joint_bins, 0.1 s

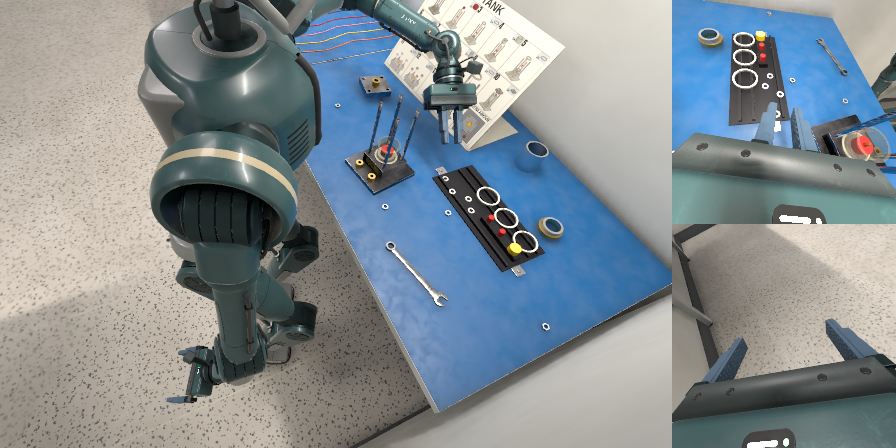R joints 1 24 -114 35 -79 43 -166, -183 -311 478, -82 -1 -57, -1 100 0, 110. L joints 76 62 -84 104 -53 47 -59, 473 140 999, 13 -81 -57, -99 -15 -1, 21. Torso joints 407. Base. Camera 165 -491 1568, 6 55 -84, 100 2 9

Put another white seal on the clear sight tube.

128 128 128 128 128 128 128 255 128 117 124 120 119 116 140 49 128 128 128 128
